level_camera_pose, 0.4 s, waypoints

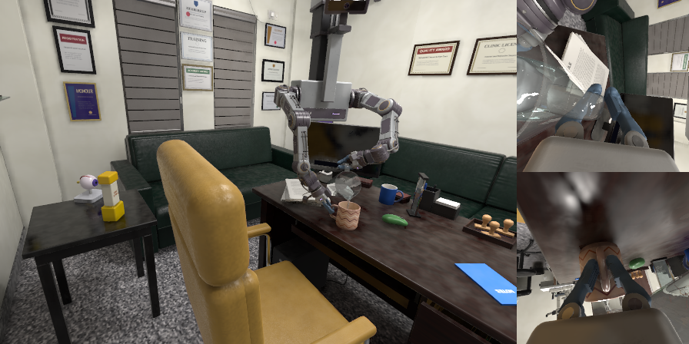R 357 519 1040, 62 76 -21, 32 0 95, 10. L 404 331 1135, -70 48 53, -2 -75 66, 5. Base. Camera 578, 1 32 95, 100 -4 0
R589630510562576479532500595010 L601583534430548553498425566005 B500500500

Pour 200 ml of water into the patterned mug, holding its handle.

R589630510562576479532500595008 L601582534431548553498425566000
